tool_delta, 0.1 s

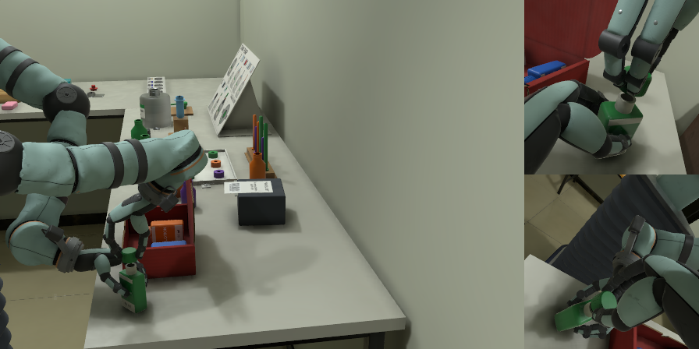R -231 490 955, 0 100 0, -99 0 13, 20, tips 13 23 104, 18 55 105, 4 56 105. L -230 561 956, 65 50 -57, -65 -1 -76, 24, tips 13 -22 104, 18 -57 105, 3 -58 105. Base. Camera 1383, 0 34 94, 100 0 0

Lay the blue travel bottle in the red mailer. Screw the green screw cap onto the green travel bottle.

R499499508500500500485t501510498i499494498m499496498 L500500500500500500485t501489497i500508498m500503499 B500500500
